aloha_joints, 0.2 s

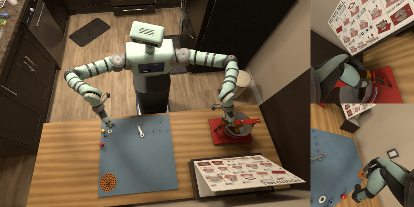R joints 87 88 -49 108 118 -92 45, 508 -294 287, 3 -14 -99, 91 42 -3, 28, tips 13 12 90, 13 67 92, 5 36 62. L joints 82 89 -61 98 98 -92 87, 557 423 219, 0 0 -100, -88 -48 0, 21, tips 12 -21 104, 18 -55 105, 3 -54 105. Torso joints 228. Base. Camera 847 -36 1207, -43 3 -90, 10 99 -1
[1.433, 1.560, -1.062, 1.712, 1.709, -1.600, 1.522, 0.25, 0.012, -0.021, 0.104, 0.018, -0.055, 0.105, 0.003, -0.054, 0.105, 1.512, 1.527, -0.862, 1.885, 2.066, -1.605, 0.780, 0.34, 0.013, 0.012, 0.090, 0.013, 0.067, 0.092, 0.005, 0.036, 0.062, 0.228, 0.000, 0.000, 0.000]

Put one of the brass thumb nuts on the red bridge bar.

[1.430, 1.560, -1.063, 1.712, 1.705, -1.596, 1.521, 0.07, 0.014, -0.032, 0.102, 0.017, -0.047, 0.103, 0.003, -0.052, 0.104, 1.511, 1.527, -0.862, 1.884, 2.066, -1.604, 0.780, 0.35, 0.012, 0.011, 0.090, 0.013, 0.067, 0.092, 0.005, 0.037, 0.062, 0.228, 0.000, 0.000, 0.000]
